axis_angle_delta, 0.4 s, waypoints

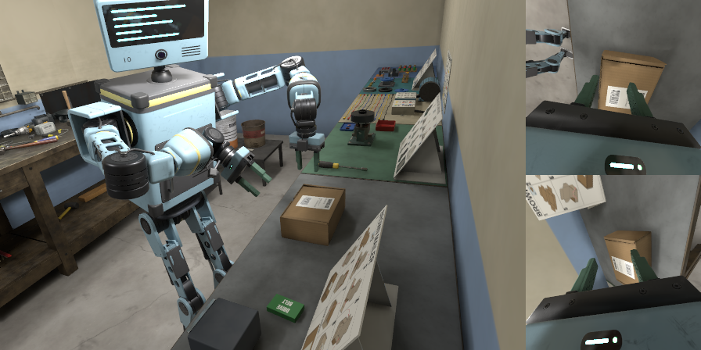R 444 -20 1073, 74 20 -64, -62 -15 -77, 60. L 466 215 1046, 1 1 -100, 99 15 1, 52. Base. Camera 1061 -731 1548, -59 69 -42, 78 61 -9

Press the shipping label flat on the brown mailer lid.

right position: 0.0 0.0 0.0; rotation: -0.12 0.21 -0.97 0.1
left position: -3.3 6.6 3.1; rotation: 0.36 0.93 0.01 0.4; gripper: 7.0
base: 0.0 0.0 0.0
